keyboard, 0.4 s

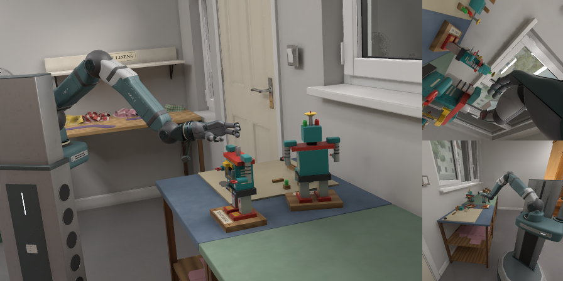R 27 314 1445, 43 2 -90, 89 -21 42, 38, tips 15 20 124, 24 73 125, 7 74 126. Base. Camera 557, -2 22 98, 100 8 0

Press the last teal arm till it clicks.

> a3 f1 s2 i16 j1 z2
